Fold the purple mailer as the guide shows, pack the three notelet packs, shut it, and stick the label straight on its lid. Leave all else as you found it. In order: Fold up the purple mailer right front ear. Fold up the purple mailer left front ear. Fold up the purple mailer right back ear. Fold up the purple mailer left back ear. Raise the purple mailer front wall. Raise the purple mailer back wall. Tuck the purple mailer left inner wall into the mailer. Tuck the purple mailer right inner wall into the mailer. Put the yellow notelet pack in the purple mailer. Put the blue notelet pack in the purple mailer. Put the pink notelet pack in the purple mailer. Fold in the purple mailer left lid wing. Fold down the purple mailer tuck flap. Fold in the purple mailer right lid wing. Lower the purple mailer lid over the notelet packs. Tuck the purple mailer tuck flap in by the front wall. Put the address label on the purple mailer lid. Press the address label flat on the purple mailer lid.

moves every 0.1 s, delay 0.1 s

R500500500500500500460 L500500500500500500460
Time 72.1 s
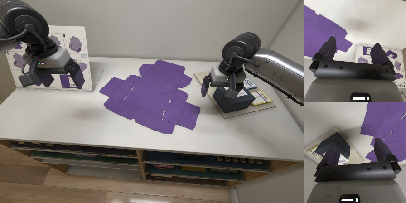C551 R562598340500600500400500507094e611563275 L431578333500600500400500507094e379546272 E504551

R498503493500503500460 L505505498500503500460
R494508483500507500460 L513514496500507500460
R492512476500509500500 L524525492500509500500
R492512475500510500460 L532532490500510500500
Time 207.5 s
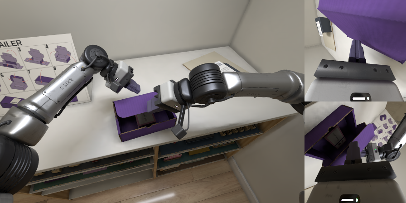C551 R499589316426566512433429478000e614570313 L489598343573569496432570478000e427571268 E475551

R502522497 L500509498
R501530499 L500514499
R500531504 L500514499
R498527508 L500511499
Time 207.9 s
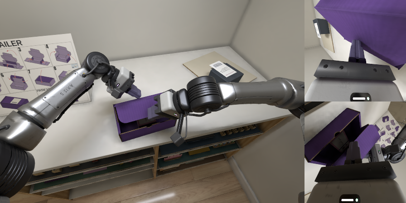C551 R499598315426566512433429478000e615575312 L489602341573569496432570478000e425573267 E475551

R498523507 L500510498
R500520502 L501511496
R501518497e501504499 L502512494
R502512494 L502511495
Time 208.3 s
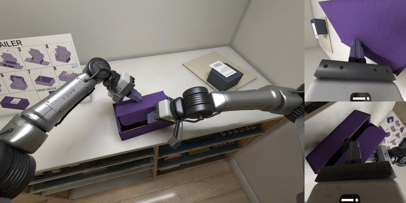C551 R498608316426566512433429478000e615580312 L489606340573568496433571478000e424576266 E475551

R507501487 L501507497500500500500
R514490481500502500500 L500505498
R526479488498507500500 L501507497
R534473501496514500500 L501510496
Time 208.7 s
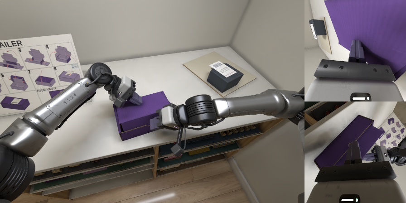C551 R502610312426566513433429479000e617580310 L490609339573568496433571478000e423577266 E475551

R526476518495518501500 L501512495
R511485529495519501500 L501512495
R502491535495519502500 L501513496
R501492535495519502500 L500513496
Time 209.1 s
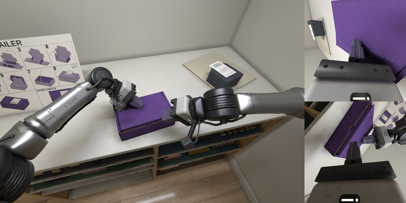C551 R511601317430567525431428499000e625576305 L490613337573568497433571479000e421579265 E475551

R503493535495519502500 L500512496
R504493535496520503500 L500511496
R505494534496520503500e494496505
R506496533496519503500 L500508496
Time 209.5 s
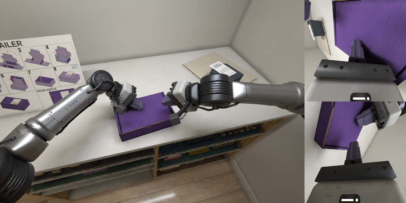C551 R512597333437567540437426523000e623576307 L490615337574568497433572479000e421581264 E475551

R506496533497519504500 L500500497499499503500
R506497533497520504500 L499490497501497504500
R507498533497520504500 L490475494502496505500e485475493
R508497534498519504540 L480463492503496505500e478468489
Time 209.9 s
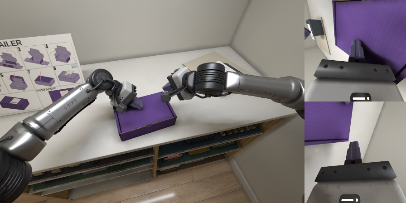C551 R515595347446566553450425543000e619575309 L490613337572570499432570479000e420579264 E475551

R509497534499519505540 L466467488503496504500e468474481
R510499533499520505540 L458479483503496504500e463481475
R511501531499520505540 L454485480503496504500
R511501531499519504540 L455485481503496504500
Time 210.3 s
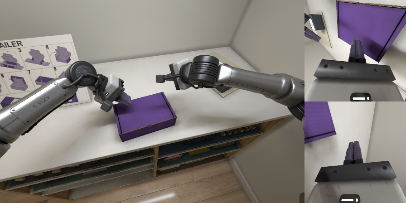C551 R519594362459564564470424557006e616576311 L478601332567574507429567478000e407568257 E475551

R512499532500519504540 L462487485503496504500
R513500531501520505534 L471491489503496504500
R514501529502520505500 L480495492503497504500
R515502528502520505500 L487496495503497503500
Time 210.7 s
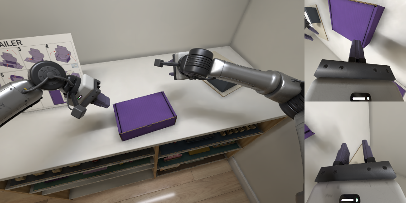C551 R524594375474563573492423563042e612577314 L462595325562577515426563476000e395563246 E475551

R516502528502519505500 L494497498502498502500
R516502527502519505500 L498499500501499501500
R517502526503519504500e489501505
R517503524503519504500e489500505
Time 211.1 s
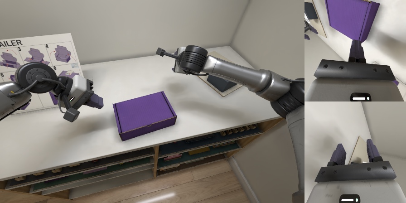C551 R530595387491559580516422560058e608579316 L458594324559579519425562476000e393562243 E475551

R518503523504519504500
R519503521504520504500
R519503520505519503500
R519503519505519503500
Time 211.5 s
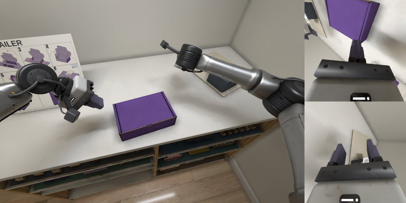C551 R538597397511555583536420549058e603580318 L458594324559579519425562476000e392562243 E475551

R520504517505519503500
R521504515505519503500
R520504513506519502500
R520504512506519502500e488498504
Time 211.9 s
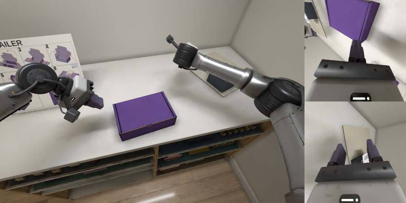C551 R546598404531550581551420531058e598582319 L458594324559579519425562476000e393562243 E475551

R520505510506519501500e487492505
R522504509506519501500e488485505
R520504506506519500500e487486504
R521503504507519500500e484488506
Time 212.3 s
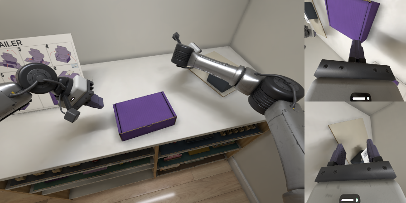C551 R555600409551545573558419509058e593579321 L458594324559579519425562476000e393562243 E475551

R519504502507519500500e485489504
R519505501506519499500e483489504
R519504499506519498500e482491505
R518503497506519498500e481492504
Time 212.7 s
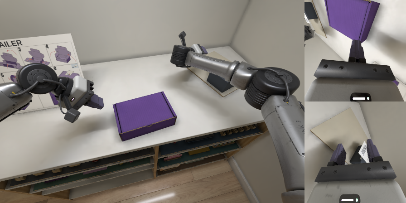C551 R563602410570538560557419485058e586574323 L458594324559579519425562476000e393562243 E475551

R517504496506519498500e480494503 Le500500500
R516504494506519497500e478495503 Le500502500
R516505492506519496500e478498502 Le500503500
R514503491506518497500e480503502
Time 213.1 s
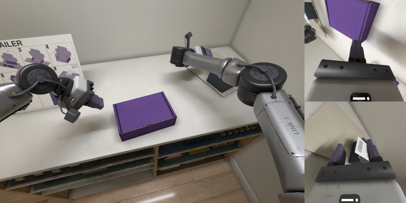C551 R571604408586530541546420463058e578572324 L458594324559579519425562476000e393562243 E475551

R510503492505514497500e485507502
R506502493503509498500
R503501496501505499500
hold
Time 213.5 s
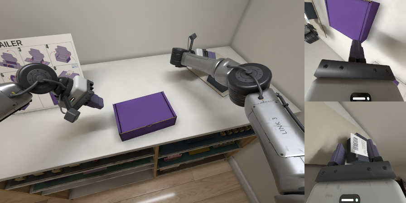C551 R575604405594524525534421449058e572573325 L458594324559579519425562476000e393562243 E475551

hold
hold
R514504504
R526507507
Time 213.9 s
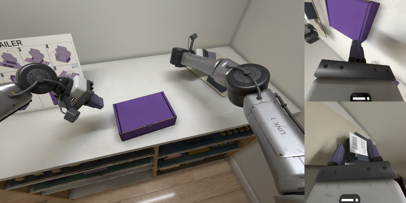C551 R575605405594524523533421448058e571573325 L458594324559579519425562476000e393562243 E475551

R529507506500501500500
R520505504
R513504503
R508503503
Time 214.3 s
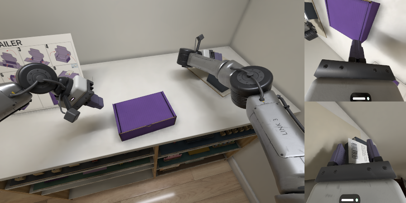C551 R585607407594524522532421447058e574575325 L458594324559579519425562476000e392562243 E475551

R505501501
hold
hold
R500500500500500500493
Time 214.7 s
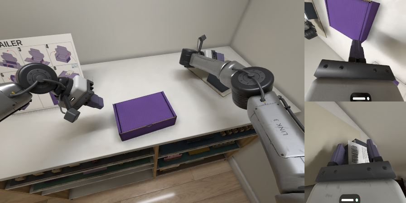C551 R588608408594524522533421448058e575576325 L458594324559579519425562476000e392562243 E475551

hold
hold
hold
R500500500500500500493
hold
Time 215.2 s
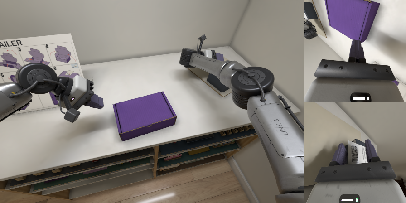C551 R588608408594524522533421448051e576576325 L458594324559579519425562476000e392562243 E475551

R500500500500500500493
hold
R500500500500500500493
hold
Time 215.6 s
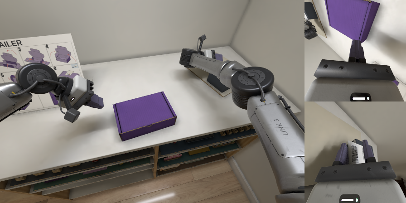C551 R588608408594524522533421448039e575576325 L458594324559579519425562476000e393562243 E475551

R500500500500500500493
hold
R500500500500500500493
hold
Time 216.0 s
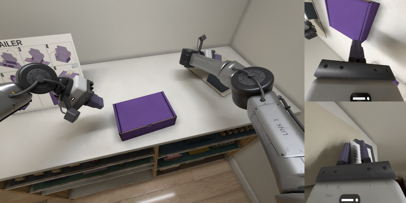C551 R588608408594524522533421448025e575576325 L458594324559579519425562476000e392562243 E475551

R500500500500500500493
hold
R500500500500500500497
hold
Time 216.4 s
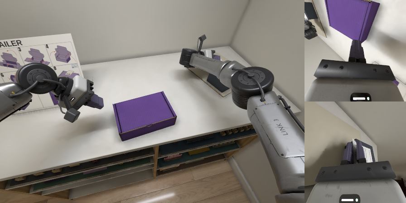C551 R588608408594524522533421448011e575576325 L458594324559579519425562476000e392562243 E475551

R500500500500500500497
hold
R499501501
R499497501
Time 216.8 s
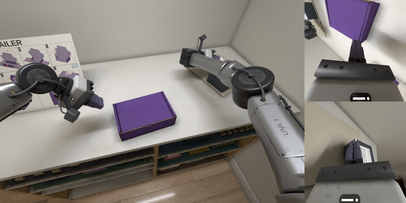C551 R588607407595524522532421448001e575576325 L458594324559579519425562476000e392562243 E475551

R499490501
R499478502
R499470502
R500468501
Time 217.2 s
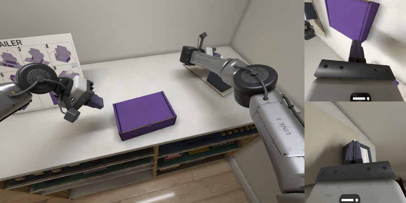C551 R588603408594524522532421448000e576573325 L458594324559579519425562476000e392562243 E475551

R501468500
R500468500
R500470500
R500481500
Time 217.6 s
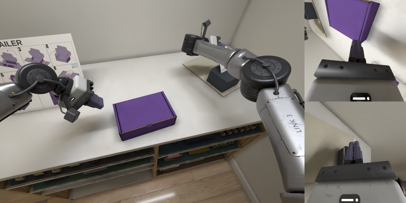C551 R588589408594524523533421448000e578566324 L458594324559579519425562476000e392562243 E475551

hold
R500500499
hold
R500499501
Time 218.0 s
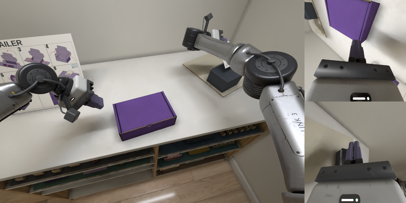C551 R588585408594524523533421448000e579563324 L458594324559579519425562476000e392562243 E475551

R498498503500496500500
R495498506500491500500
R492496509500485501500
R488495511499482502500
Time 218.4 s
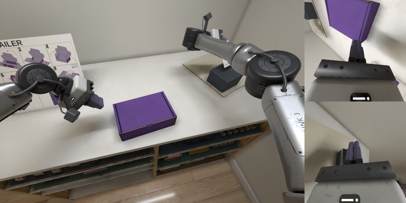C551 R587584409593524528536421450000e580562324 L458594324559579519425562476000e393562243 E475551

R485496511499480502500
R483497510499480502500
R482498508499480503500
R480497507498480503500
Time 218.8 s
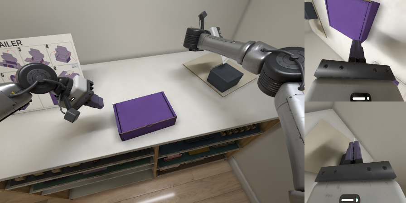C551 R581582413581527552550422463000e588559322 L458594324559579519425562476000e393562243 E475551

R479498505498480503500
R477499503497480503500
R476500501497480503500
R475501500497480503500
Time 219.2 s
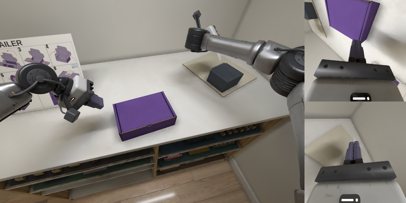C551 R572582415562532572562423481000e595557319 L458594324559579519425562476000e392562243 E475551

R473501497496481503500e511494495
R473501495496481503500
R472501493496480502500
R473503491496480501500
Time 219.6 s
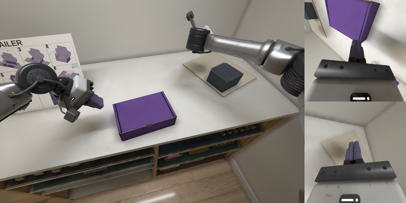C551 R561582414538538584567426504000e600555317 L458594324559579519425562476000e393562243 E475551

R472503488495480501500
R472503487495481502500
R472503485495481501500
R472504483496480501500
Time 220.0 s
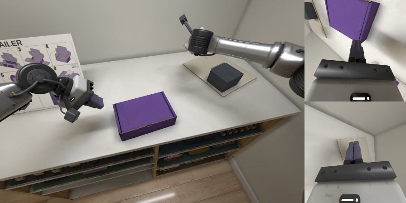C551 R549583410512545589564428527000e605555315 L458594324559579519425562476000e392562243 E475551

R472504480496480500500e509497495
R472504479496480500500
R473503477496480500500
R474504476497480500500
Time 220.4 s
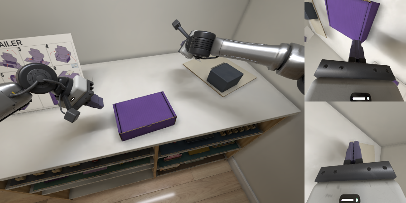C551 R537584401487550586553430548000e609554313 L458594324559579519425562476000e392562243 E475551

R474504474498480500500
R474505473498480500500
R475504472499480500500e506497496
R475503471499480500500
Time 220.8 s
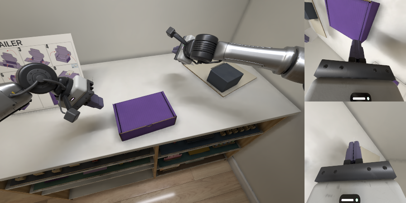C551 R526586391463553577536432564000e612555312 L458594324559579519425562476000e392562243 E475551

R476503470500480500500
R477503469501480501500
R478503468501480502500
R478502467501480502500
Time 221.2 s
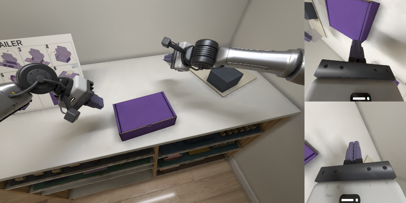C551 R516588378443552563517432571000e614555310 L458594324559579519425562476000e393563243 E475551

R479502466502480503500e502498498
R479502466503480504500e502497498
R481502465503481505500e502498498
R481501464502481506500 Le500496499
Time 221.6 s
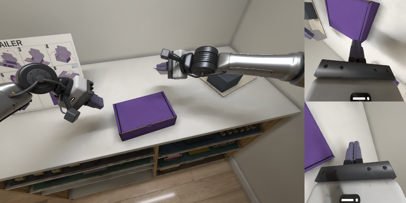C551 R507588364425548545499430571000e616555309 L458594324559579519425562476000e393562243 E475551

R482501464502481507500
R483501464502481507500
R485502462502481508500
R487500462502482509500
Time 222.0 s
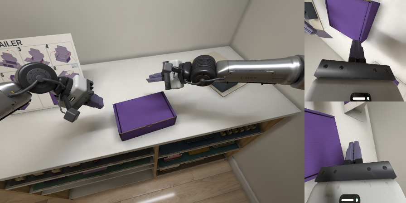C551 R500589349411539524486427567000e616555309 L458594324559579519425562476000e393561243 E475551

R490501466501484508500
R493500471500486507500
R495500479500489505500
R497500486500493504500
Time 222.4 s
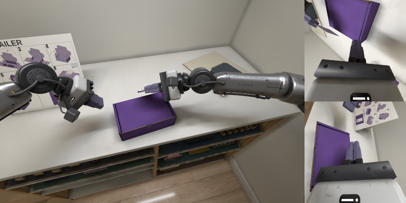C551 R495589335404528504480424562000e618571310 L458594324559579519425562476000e393561243 E475551

R498500492
hold
R500500500501499500500
hold
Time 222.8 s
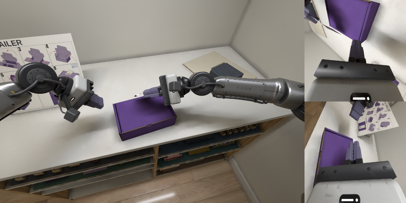C551 R495589331403525498479424561000e618575310 L458594324559579519425562476000e393561243 E475551

hold
R500510499498500499500 L514503511
R500519499496500499500 L529505523500499500500
R503522495494500498500 L538507528
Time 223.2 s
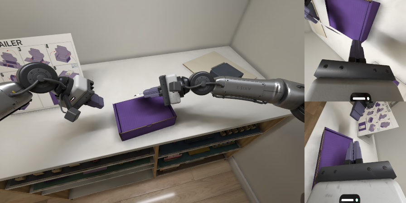C551 R495590331403525497478424561000e618576310 L460594326559579519425562476000e394562245 E475551

R505520490493500497500 L538508527500498500500
R504518488492500497500 L538511524
R503516491492500497500 L539512521e533503523
R502513495492500497500 L540513519500499500500e533501520
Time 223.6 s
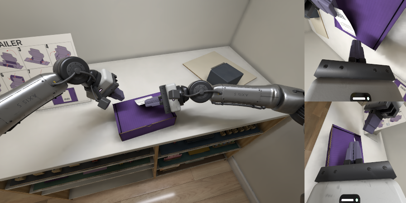C551 R496599327404528494476431568000e619579309 L476598337558579520426562474000e408564257 E475551

R501512497493500497500 L539513517501498500500e532504519
R501510498493500498500 L534513513e528508516
R501507499494500498500 L527511509e522507511
R500504500496500499500 L515506505500500500500e513501505
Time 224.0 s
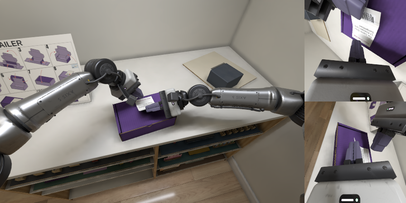C551 R496604326405531491473440575000e619581309 L491604344558579521426562473000e421566265 E475551

Le505499502
L499499500
hold
hold
